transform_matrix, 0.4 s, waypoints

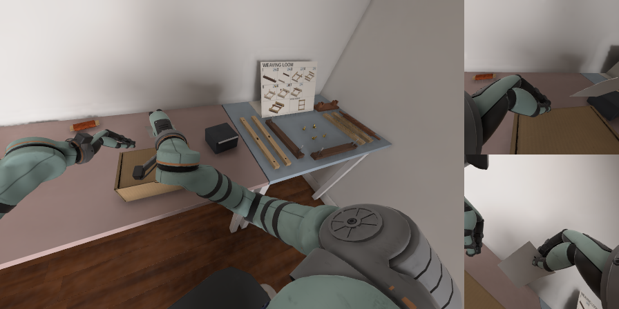R 566 -97 240, 72 -10 -68, 68 -7 73, 0, tips 13 35 104, 18 46 105, 4 44 106. L 633 -8 153, -5 -79 -61, -100 7 0, 0, tips 12 -34 105, 18 -41 105, 3 -41 105. Base. Camera 177 -48 531, 52 -44 -73, -54 -83 11
right matrix: 0.122 0.679 0.724 0.566 0.992 -0.072 -0.099 -0.097 -0.015 0.731 -0.682 0.240; gripper: 0.000; thumb: 0.013 0.035 0.104; index: 0.018 0.046 0.105; middle: 0.004 0.044 0.106
left matrix: -0.044 -0.998 -0.051 0.633 -0.612 0.067 -0.788 -0.008 0.789 -0.003 -0.614 0.153; gripper: 0.000; thumb: 0.012 -0.034 0.105; index: 0.018 -0.041 0.105; middle: 0.003 -0.041 0.105
base: 0.000 0.000 0.000

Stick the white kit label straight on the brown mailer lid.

right matrix: 0.234 0.512 0.826 0.543 0.972 -0.139 -0.189 -0.046 0.018 0.848 -0.530 0.174; thumb: 0.013 0.038 0.103; index: 0.018 0.045 0.105; middle: 0.004 0.043 0.105
left matrix: -0.044 -0.998 -0.051 0.632 -0.613 0.067 -0.788 -0.008 0.789 -0.004 -0.614 0.152; thumb: 0.013 -0.038 0.104; index: 0.017 -0.039 0.105; middle: 0.003 -0.040 0.105
